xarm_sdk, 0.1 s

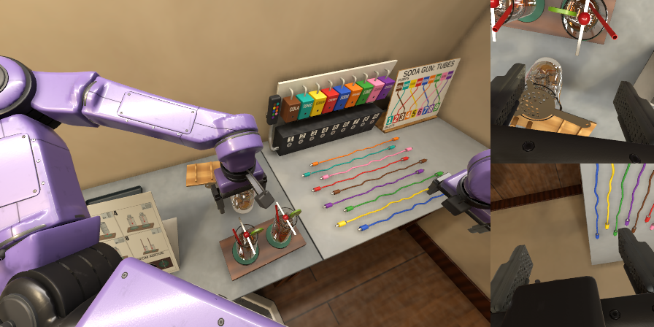R 487 -376 1115, 33 -38 -86, 76 65 0, 94. L 338 119 1103, 0 -1 -100, -68 73 -1, 94. Base. Head 20 51. Camera 121 27 1537, 59 21 -78, 34 -94 0
right.set_servo_cartesian([487.3, -375.9, 1115.4, 179.9, 30.2, 130.1])
right.set_gripper_position(850)
left.set_servo_cartesian([337.9, 118.5, 1103.5, -179.5, -0.6, -137.1])
left.set_gripper_position(850)
base.move(0.0, 0.0, 0.0)
head.move(19.9, 50.9)

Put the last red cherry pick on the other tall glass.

right.set_servo_cartesian([487.7, -377.0, 1114.8, 179.9, 30.2, 130.1])
left.set_servo_cartesian([338.5, 125.2, 1099.6, -180.0, -0.3, -137.1])
base.move(0.3, 0.0, 0.0)
head.move(19.8, 50.9)
